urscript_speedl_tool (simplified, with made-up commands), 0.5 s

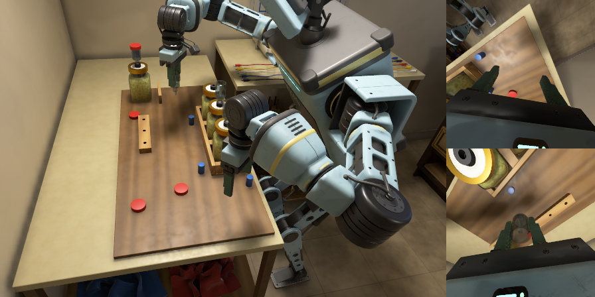R -139 540 1001, -1 100 0, -32 -1 -95, 33. L 69 574 569, 0 100 -1, -52 -1 -85, 86. Base. Camera 735, 3 64 77, 100 -5 0

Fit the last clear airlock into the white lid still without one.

right: speedl(in_tool([0.173, -0.078, -0.110, 0.00, 0.00, 0.00]), a=5)
right: rq_move(211)
left: speedl(in_tool([0.000, 0.000, 0.000, 0.00, 0.00, 0.00]), a=5)
left: rq_move(55)
set_base([0.000, 0.000, 0.000])
